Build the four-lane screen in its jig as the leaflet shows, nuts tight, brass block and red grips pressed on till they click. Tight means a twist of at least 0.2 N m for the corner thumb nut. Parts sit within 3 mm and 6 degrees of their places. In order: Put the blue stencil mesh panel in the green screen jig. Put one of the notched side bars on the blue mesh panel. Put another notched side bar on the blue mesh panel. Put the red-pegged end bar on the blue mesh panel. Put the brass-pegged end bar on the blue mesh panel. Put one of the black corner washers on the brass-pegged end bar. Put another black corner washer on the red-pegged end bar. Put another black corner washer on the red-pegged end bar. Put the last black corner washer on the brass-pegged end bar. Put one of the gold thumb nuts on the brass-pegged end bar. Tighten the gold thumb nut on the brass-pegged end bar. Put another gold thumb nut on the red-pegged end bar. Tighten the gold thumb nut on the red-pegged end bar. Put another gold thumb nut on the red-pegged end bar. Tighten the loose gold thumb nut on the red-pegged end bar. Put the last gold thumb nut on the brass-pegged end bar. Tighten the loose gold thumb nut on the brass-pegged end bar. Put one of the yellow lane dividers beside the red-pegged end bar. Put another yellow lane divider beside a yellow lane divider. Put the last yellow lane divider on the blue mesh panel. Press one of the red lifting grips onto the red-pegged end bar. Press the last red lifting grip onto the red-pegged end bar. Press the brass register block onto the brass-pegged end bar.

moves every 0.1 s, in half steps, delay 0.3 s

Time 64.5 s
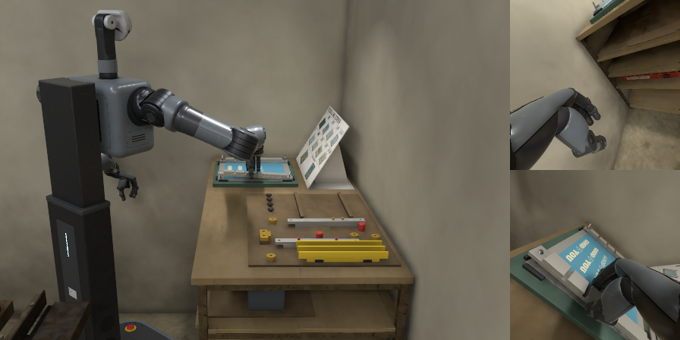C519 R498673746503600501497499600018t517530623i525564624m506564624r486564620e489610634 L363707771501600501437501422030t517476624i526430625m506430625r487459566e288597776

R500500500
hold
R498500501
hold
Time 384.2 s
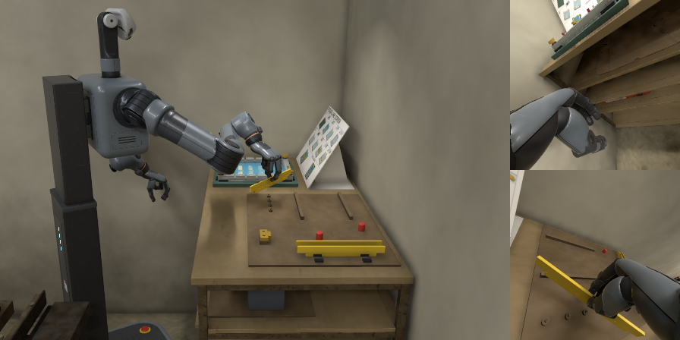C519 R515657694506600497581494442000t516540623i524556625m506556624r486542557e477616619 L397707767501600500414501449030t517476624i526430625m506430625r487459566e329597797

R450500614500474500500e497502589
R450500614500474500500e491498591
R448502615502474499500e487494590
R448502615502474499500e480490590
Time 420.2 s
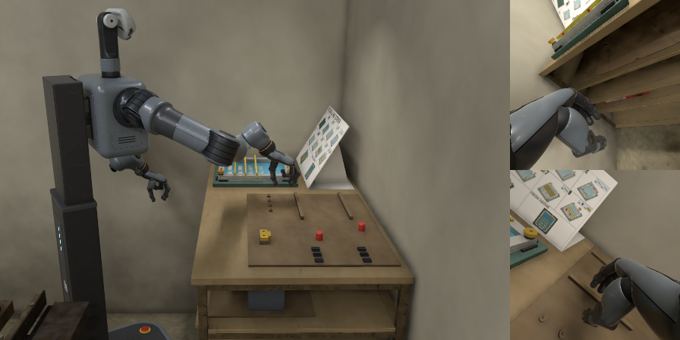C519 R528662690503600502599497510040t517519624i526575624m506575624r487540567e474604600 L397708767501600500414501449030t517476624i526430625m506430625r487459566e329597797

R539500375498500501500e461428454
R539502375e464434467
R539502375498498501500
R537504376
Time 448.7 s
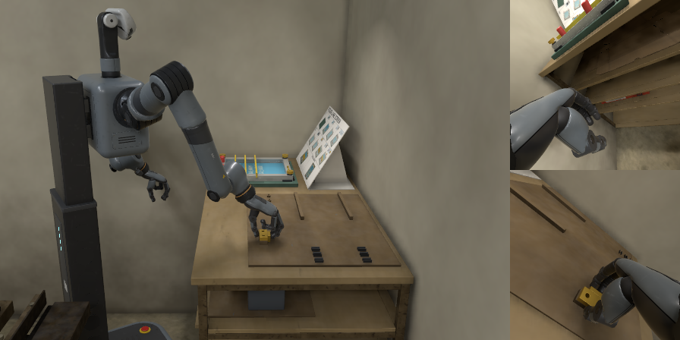C519 R508676611500600500600500501033t517524624i526573625m506573624r487541566e444555577 L397708767501600500414501449030t517476624i526430625m506430625r487459566e329597797

Rt503528490i499484496m500486496
Rt503528490i499484496m500486496r500500497
R500496500r500500497
R500484500
R500472500r500500497
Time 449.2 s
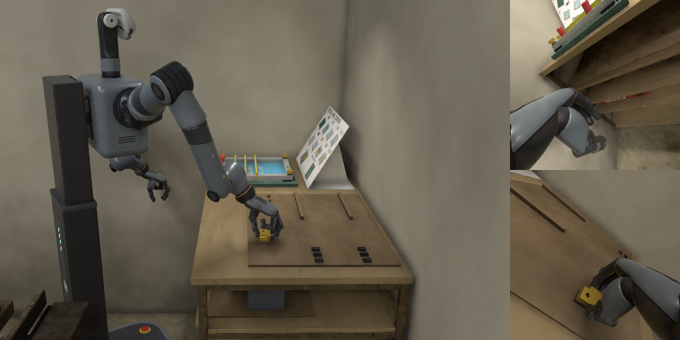C519 R508676611500600500600500501028t516527623i526571625m506571624r487541563e444555577 L397708767501600500414501449030t517476624i526430625m506430625r487459566e329597797

R500464500
R500464500
R500478503t504528490r500501498
R501492502
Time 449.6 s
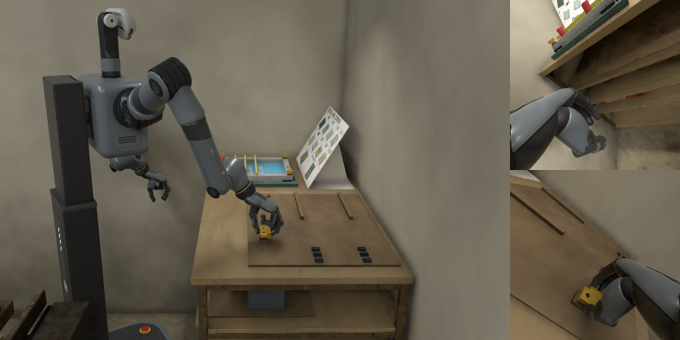C519 R508672611500600500600500501028t516527623i526571625m506571624r487541560e443552578 L398707767501600500414501449030t517476624i526430625m506430625r487459566e329597797

hold
Rr500501499
B500500501
B500500511
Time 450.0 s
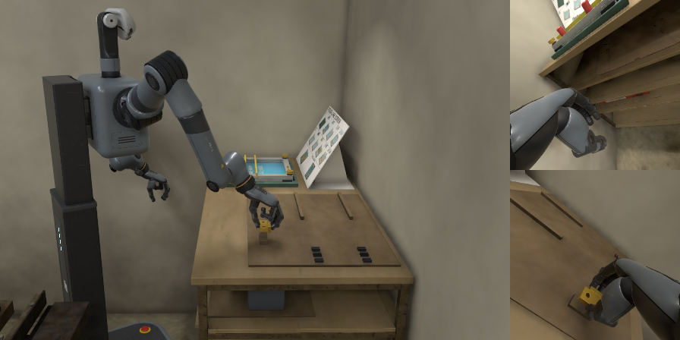C519 R508668611500600500600500501028t516527623i526571625m506571624r487542558e441549579 L397708767501600500414501449030t517476624i526430625m506430625r487459566e329597797

B500500528
R500498503 L498500501 B500500546
B500500554
B500500550
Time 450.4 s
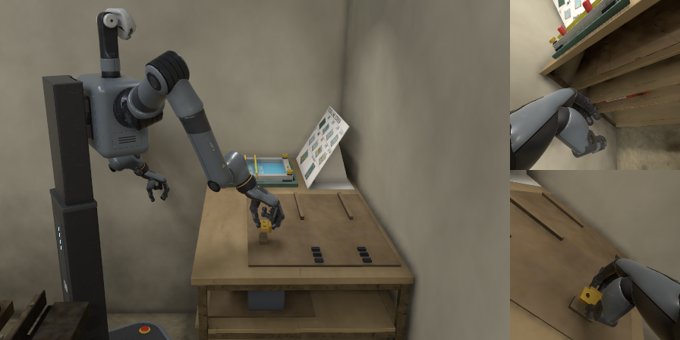C519 R510668615500600501600500504028t516527623i526571625m506571624r486542557e444549581 L394707767501600501416501446030t517476624i526430625m506430625r487459566e325597796

B500500535
B500500515
R501500494
hold
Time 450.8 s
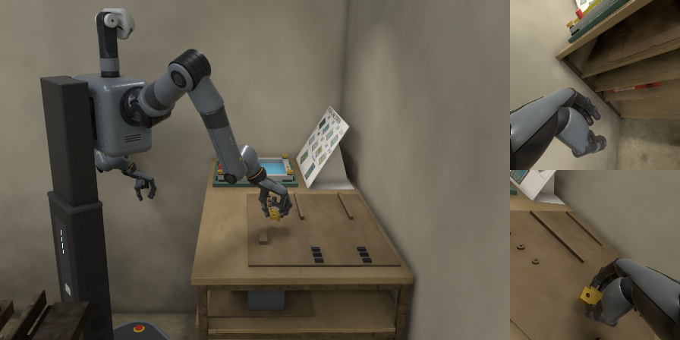C519 R516668636500600500598500518028t516527623i526571625m506571624r486542557e455549591 L381708770501600500424501435030t517476624i526430625m506430625r487459566e310597790

L502500499
hold
hold
hold
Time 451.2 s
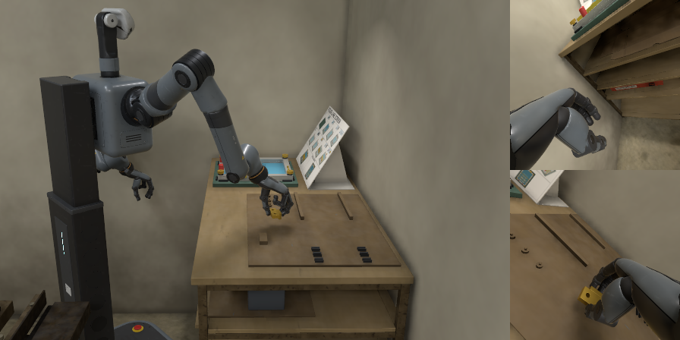C519 R517668637500600500598500519028t516527623i526571625m506571624r486542557e457549594 L380707770501600501425501434030t517476624i526430625m506430625r487459566e307597788

hold
R504494518
R506486543500502500500
R511478578
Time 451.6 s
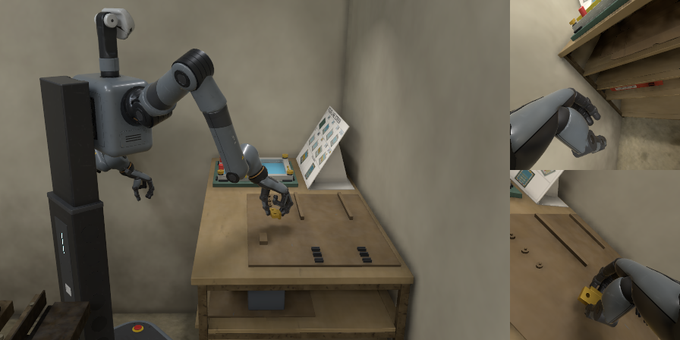C519 R517668637500600500598500519028t516527623i526571625m506571624r486542557e457549593 L380708770501600501425501434030t517476624i526430625m506430625r487459566e307597788

R516472604500504500500t505528490m500486495
R519474620500504500500
R518478626499504498500
R520482628500506500500
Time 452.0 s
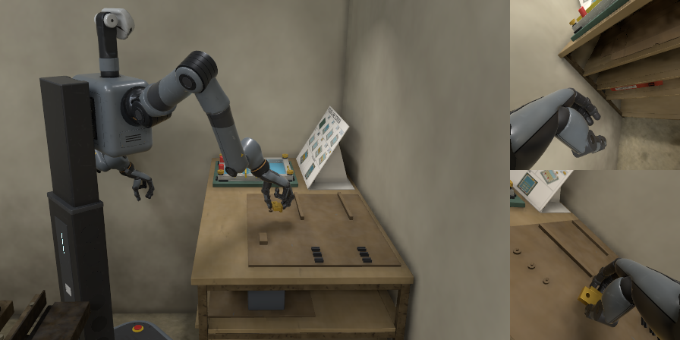C519 R519665649500600501598500517028t516527623i526571625m506571624r486542557e459550594 L380707770501600501425501434030t517476624i526430625m506430625r487459566e307597788

R521484629500506500500
R522486631502506499500e565634553
R520490632500506497500e561616580
R520492632500506497500
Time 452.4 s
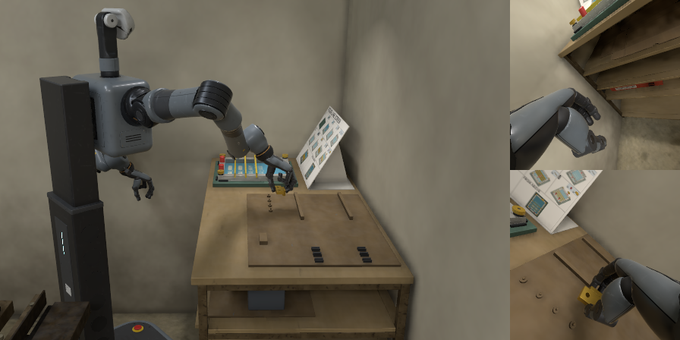C519 R523661676499600501599501513028t517527623i526571625m506571624r486542557e470569594 L380707770501600501425501434030t517476624i526430625m506430625r487459566e307597788

R519492630502506499500
R519494630500504500500
R521494629500504497500
R521496629500506497500e515530628
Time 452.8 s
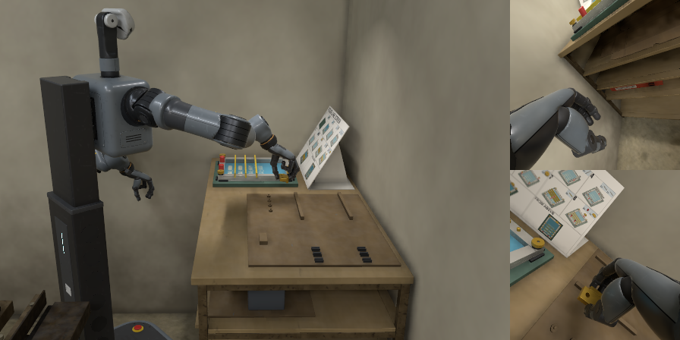C519 R528659705499600501600501508028t517527623i526571625m506571624r486542557e483595611 L380708770501600501425501434030t517476624i526430625m506430625r487459566e307597788

R521498629502506499500e506516633
R521502629502506499500e494508637
R521504626e481502637
R522510618502504496500e468496630
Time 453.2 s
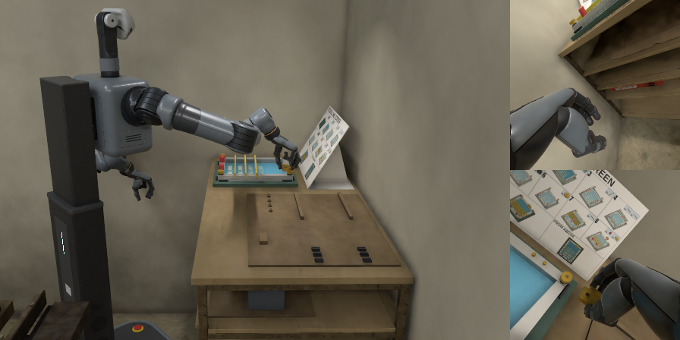C519 R532659733498600500600502504028t517527623i526571625m506571624r486542557e489606639 L380707770501600501425501434030t517476624i526430625m506430625r487459566e307597788

R520518602502504496500e458492620
R513526564503504498500
R508528527
R507518502
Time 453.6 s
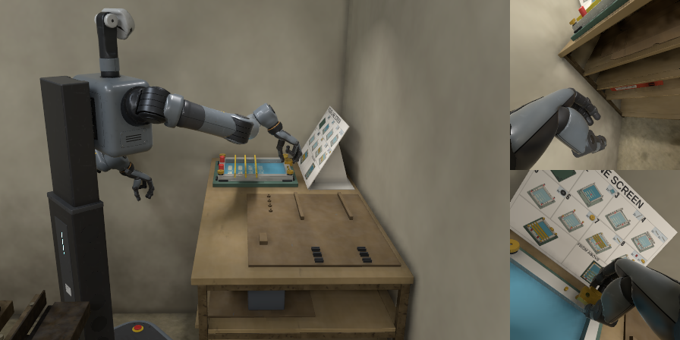C519 R537662763497600500600503501028t517527623i526571625m506571624r486542557e482606676 L380708770501600501425501434030t517476624i526430625m506430625r487459566e307597788

R508504494
hold
R500500500
hold
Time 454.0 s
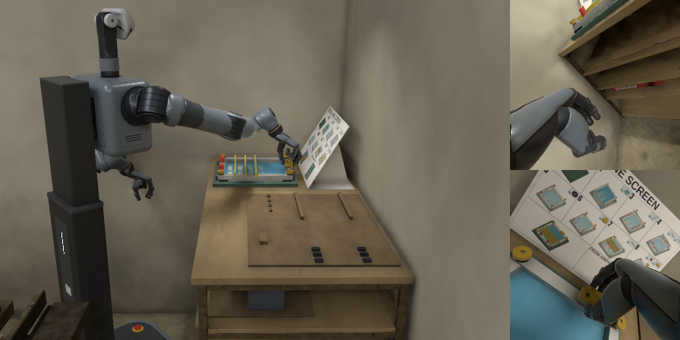C519 R538666766498600501600502500028t517527623i526571625m506571624r486542557e479607681 L380707770501600501425501434030t517476624i526430625m506430625r487459566e307597788

R500498500
hold
hold
hold
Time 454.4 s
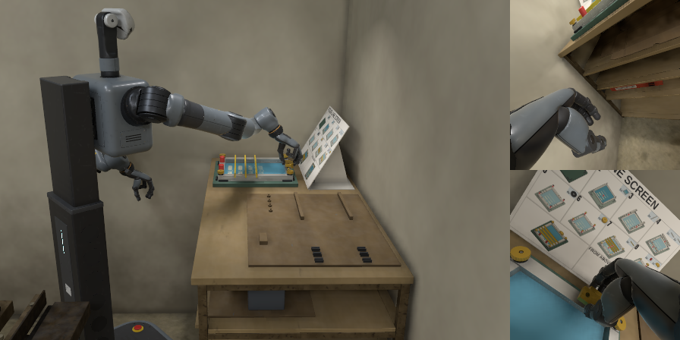C519 R538666766498600501600502500028t517527623i526571625m506571624r486542557e479607681 L380708770501600500425501434030t517476624i526430625m506430625r487459566e307597788

Rt503528490i499483495
R500500500499500498500
R500504500
R500508497499500498500
R500508497498498497500
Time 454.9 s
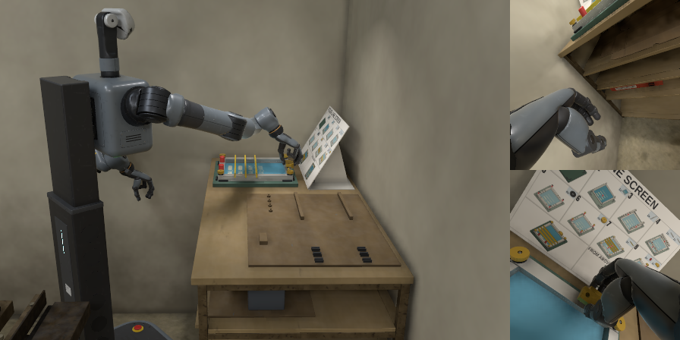C519 R538666766498600501600502500028t517526623i526571625m506571624r486542557e479607681 L380708770501600501425501434030t517476624i526430625m506430625r487459566e307597788

R500506500
R500502500
hold
hold
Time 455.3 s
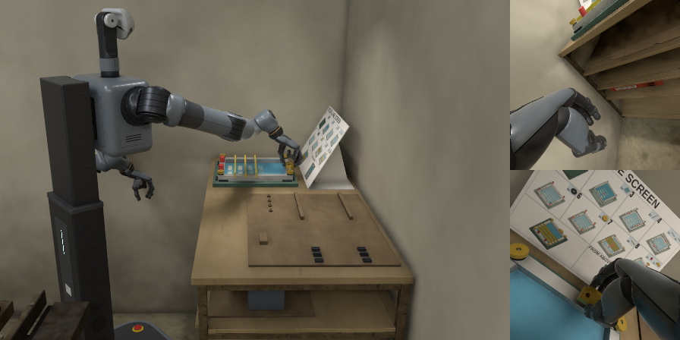C519 R538667766500600500600500500028t517526623i526571625m506571624r486542557e479608681 L380708770501600501425501434030t517476624i526430625m506430625r487459566e307597788

hold
hold
R499498498
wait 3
R500502500
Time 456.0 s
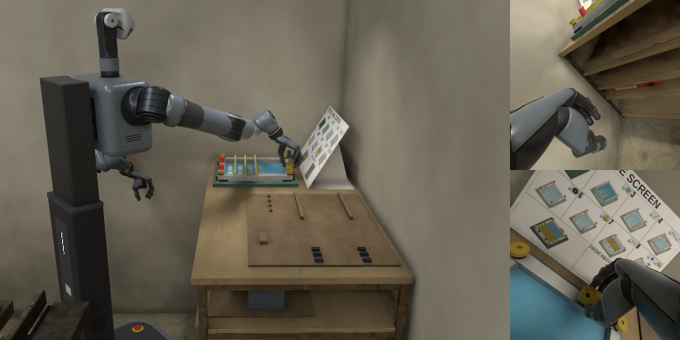C519 R538668766500600500600500501028t517526623i526571625m506571624r486542557e479608681 L380708770501600501425501434030t517476624i526430625m506430625r487459566e307597788

R500506500
R500510500
R499512498
R499516498
R500522500
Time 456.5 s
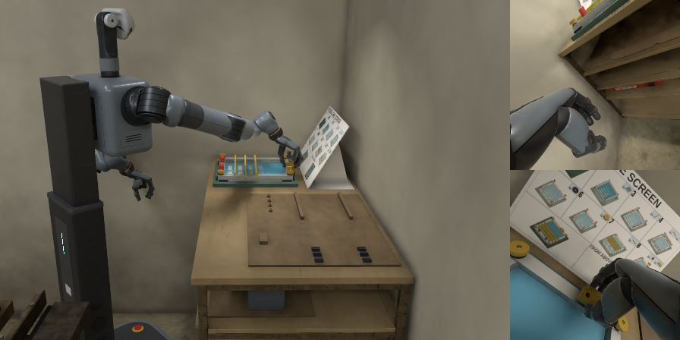C519 R538668766501600500600499501028t517526623i526571625m506571624r486542557e478608681 L380708770501600501425501434030t517476624i526430625m506430625r487459566e307597788

R500526497
R503502500
R502500499
hold
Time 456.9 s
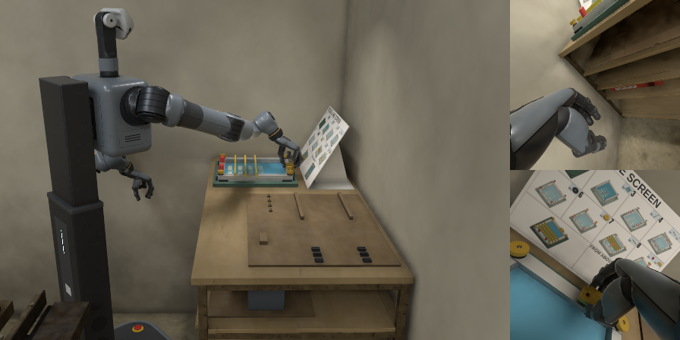C519 R538669766501600500600499501028t516526623i526570624m506571624r486542557e478609682 L380707770501600501425501434030t517476624i526430625m506430625r487459566e307597788

hold
hold
hold
R499502498
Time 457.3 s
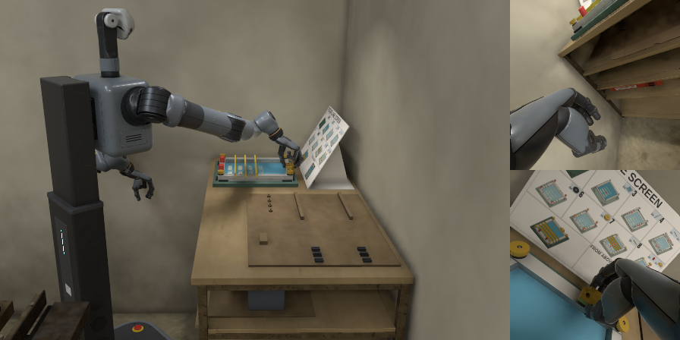C519 R539669766500600500600500501028t517526623i526570624m506571624r486542557e478609682 L380708770501600500425501434030t517476624i526430625m506430625r487459566e307597788

R497500500497502500500
R497498500497504500500
hold
R500500500
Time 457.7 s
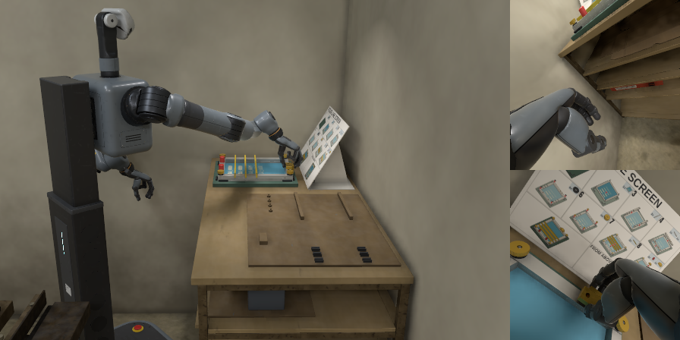C519 R538669766501600500600499501028t517526623i526571624m506571624r486542557e478609682 L380708770501600501425501434030t517476624i526430625m506430625r487459566e307597788

R500504500
R499510498
R499512498
R499512498
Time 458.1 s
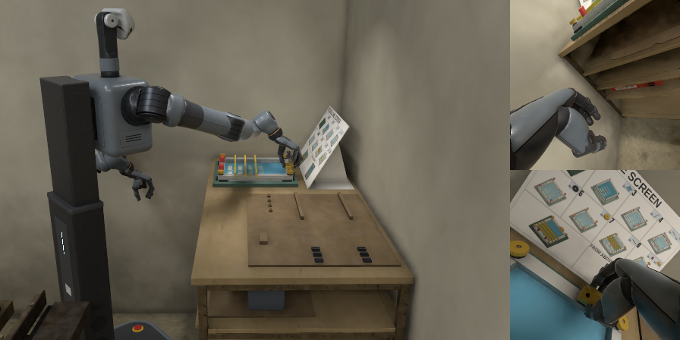C519 R538669766501600498600499499028t517526623i526570624m506571624r486542557e477608683 L380708770501600501425501434030t517476624i526430625m506430625r487459566e307597788

R499510498
R499514498
R499516498
hold
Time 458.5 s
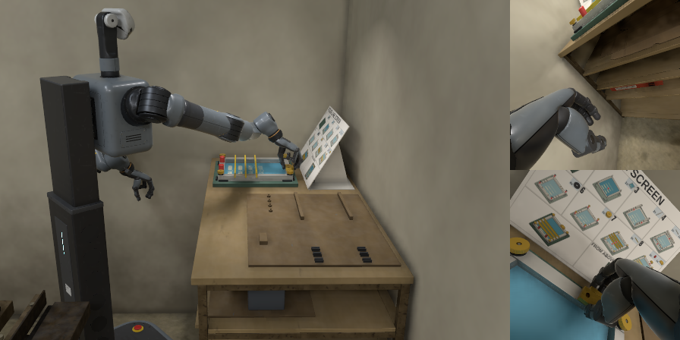C519 R538671766501600499600499499028t517526623i526571624m506571624r486542557e477609684 L380708770501600501425501434030t517476624i526430625m506430625r487459566e307597788

hold
Rt501516496i499491498m500493498
Rt500501500i500499500m500499500
Rt500499500i500501500m500501500
Rt500498500i500501500m500501500
Rt500498500i500502500m500502500
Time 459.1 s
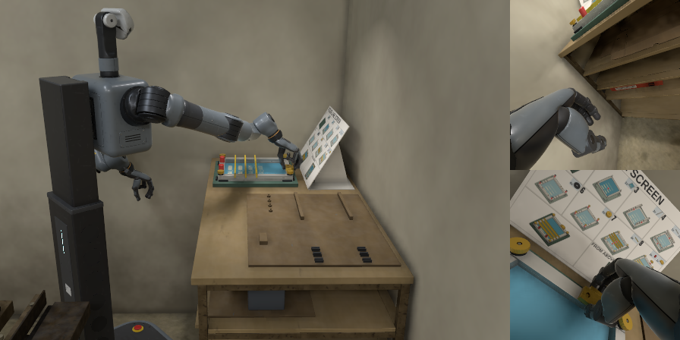C519 R538671766501600499600499499028t517526623i526571624m506571624r486542557e476609684 L380707770501600501425501434030t517476624i526430625m506430625r487459566e307597788

R500498500t500498500i500502500m500502500
R498488501t500493500i500505500m500505500r500499503
R497478500t500494500i500503500m500503500r500498506
R492464493i500501500m500501500r500498506
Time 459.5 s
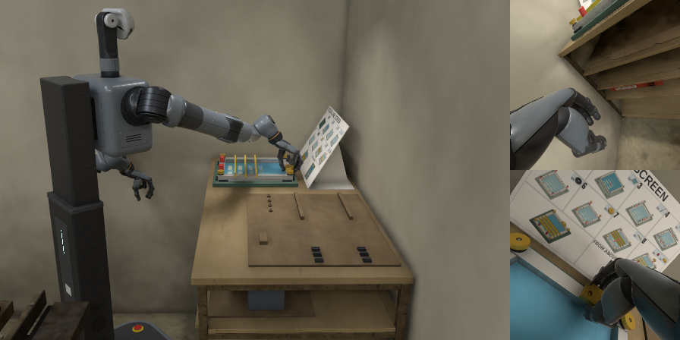C519 R538673766501600498600499499033t516524623i526573625m506573624r486542557e476610684 L380708770501600501425501434030t517476624i526430625m506430625r487459566e307597788

R483450488r500499506
R461444477r500500504
R441444468e532492444
R429444462
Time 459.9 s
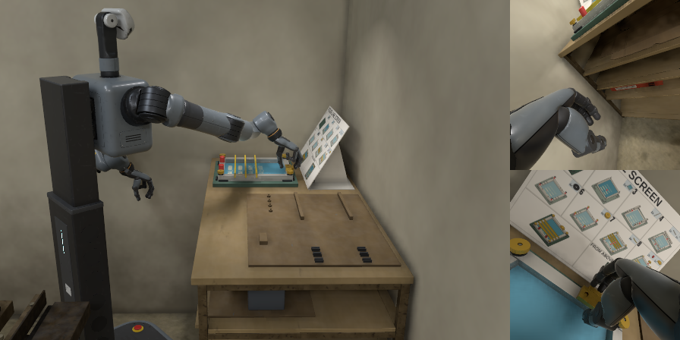C519 R537668765501600498600499499043t516518623i526577625m506577624r487540562e478609682 L380708770501600501425501434030t517476624i526430625m506430625r487459566e307597788

R424448458r500500501
R426452459
R432456462
R448466473
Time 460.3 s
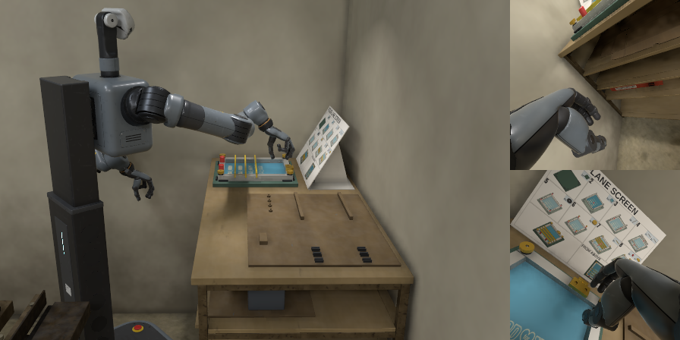C519 R526656759501600499600499499042t516517623i526576625m506576624r487540566e484608670 L380707770501600501425501434030t517476624i526430625m506430625r487459566e307597788

R466478483e506492488
R485490491
R496498498
hold
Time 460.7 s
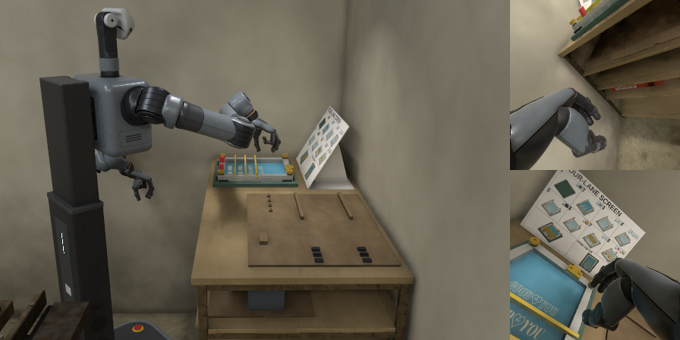C519 R512646752501600499600499499042t516517623i526576625m506576624r487540567e486609661 L380707770501600501425501434030t517476624i526430625m506430625r487459566e307597788

hold
hold
hold
hold
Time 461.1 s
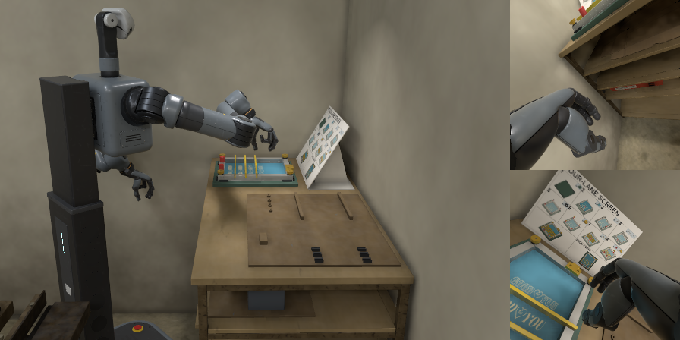C519 R510645751501600499600499499042t516517623i526576625m506576624r487540567e487607661 L380708770501600501425501434030t517476624i526430625m506430625r487459566e307597788

hold
hold
hold
R498500501
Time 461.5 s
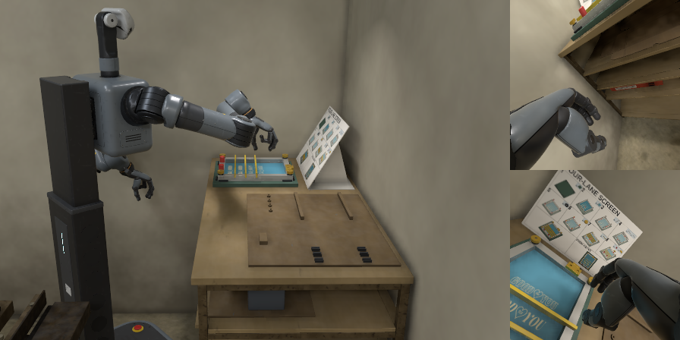C519 R510645751501600498600499499042t516517623i526576625m506576624r487540567e487607661 L380708770501600501425501434030t517476624i526430625m506430625r487459566e307597788

hold
R500500500
hold
hold
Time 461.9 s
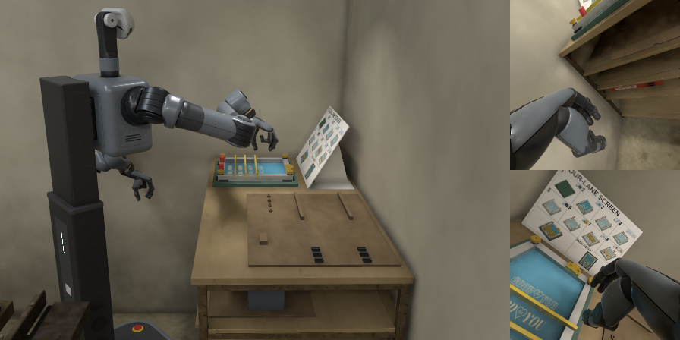C519 R510645751501600498600499499042t516517623i526576625m506576624r487540567e487607661 L380708770501600501425501434030t517476624i526430625m506430625r487459566e307597788

done
